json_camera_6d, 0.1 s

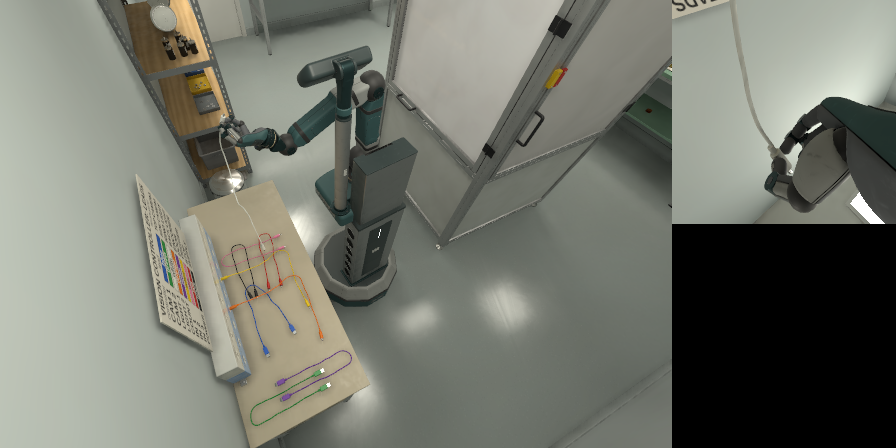R -342 -312 915, -69 -58 -43, -15 69 -70, 2, tips 19 34 107, 19 57 108, 7 45 63. Base. Camera 1283, 1 -54 -84
{"arm": {"position": [-0.342, -0.312, 0.915], "rotation": [-0.705, 0.424, 0.569, -0.150, 0.694, -0.704], "gripper": 0.002, "thumb": [0.019, 0.034, 0.107], "index": [0.019, 0.057, 0.108], "middle": [0.007, 0.045, 0.063]}, "base": [0.000, 0.000, 0.000]}

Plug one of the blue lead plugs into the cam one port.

{"arm": {"position": [-0.341, -0.311, 0.915], "rotation": [-0.705, 0.424, 0.569, -0.151, 0.694, -0.704], "gripper": 0.000, "thumb": [0.019, 0.038, 0.105], "index": [0.019, 0.053, 0.106], "middle": [0.007, 0.045, 0.064]}, "base": [-0.053, 0.001, -0.027]}
